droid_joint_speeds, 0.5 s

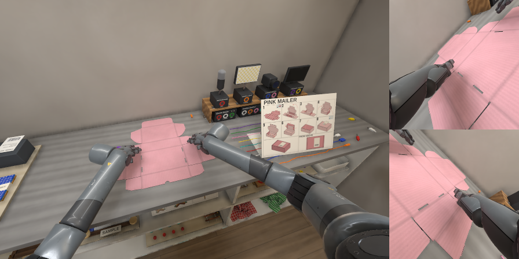R joints 33 39 -42 79 36 -50 27, 676 -225 835, -2 0 -100, 98 20 -2, 27, tips 58 103 74, 33 140 101, 6 153 101, -22 144 97. L joints 34 15 -27 68 21 -55 13, 696 129 830, -1 0 -100, -96 29 1, 27, tips 58 -103 74, 33 -140 100, 6 -153 101, -22 -144 97. Torso joints 711. Base. Camera 132 -25 1475, 73 -22 -65, -29 -96 0

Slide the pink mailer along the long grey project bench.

[0.15, -0.30, -0.11, -0.59, 0.02, 0.29, -0.14, 0.72, 0.000, 0.000, 0.000, 0.000, 0.002, -0.002, 0.000, 0.000, 0.000, 0.000, 0.000, 0.000, 0.15, -0.11, -0.05, -0.48, 0.06, 0.30, -0.07, 0.72, 0.000, 0.000, 0.000, 0.000, 0.000, 0.000, 0.000, 0.000, 0.000, 0.000, 0.000, 0.000, 0.000, 0.000, 0.000, 0.000]
